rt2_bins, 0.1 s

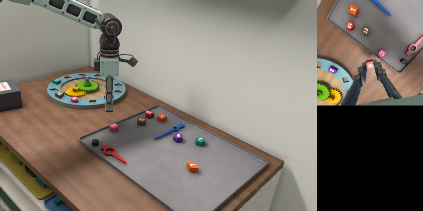R 622 -6 85, 0 0 -100, -70 -72 0, 24. Base. Camera -129 -754 639, 72 51 -46, 61 -79 8

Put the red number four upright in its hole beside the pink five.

0 131 137 129 129 128 152 255 128 128 128
